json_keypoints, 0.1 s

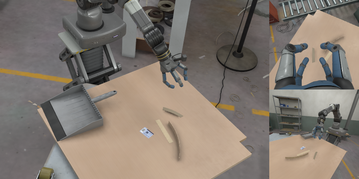R 640 102 224, 54 28 -79, -17 -89 -43, 49, tips 0 -31 123, 31 0 123, 0 31 123, -31 0 123. Camera 1468 -730 1300, -58 42 -70, 55 84 5
{"arm": {"points": [575.3, 67.9, 319.4, 646.3, 132.3, 239.4, 634.4, 71.1, 209.5], "thumb": [0.0, -31.4, 122.9], "index": [31.1, 0.0, 123.1], "middle": [0.0, 31.1, 123.1], "ring": [-31.1, 0.0, 123.2]}}

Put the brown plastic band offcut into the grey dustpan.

{"arm": {"points": [576.1, 67.5, 296.3, 647.1, 132.0, 216.3, 635.1, 70.4, 186.2], "thumb": [0.0, -31.5, 122.9], "index": [31.6, 0.0, 122.8], "middle": [0.0, 31.6, 122.8], "ring": [-31.6, 0.0, 122.8]}}
